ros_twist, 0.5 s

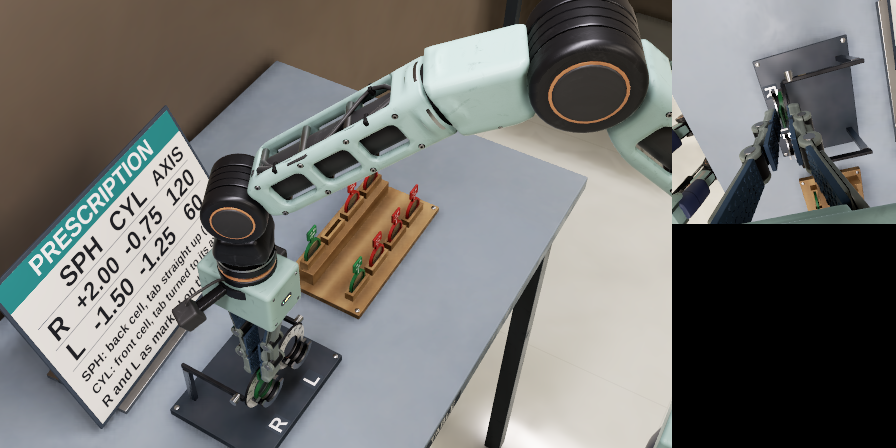R 543 246 132, 0 0 -100, 100 -2 0, 12. Base. Camera 139 723 1044, 35 -58 -74, -86 -51 -2

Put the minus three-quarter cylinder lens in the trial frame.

twist: {linear: {x: 0.000, y: -0.120, z: 0.027}, angular: {x: 0.00, y: -0.01, z: 0.00}}
gripper: {position: 0.019}
cmd_vel: {linear: {x: 0.000, y: 0.000}, angular: {z: 0.000}}
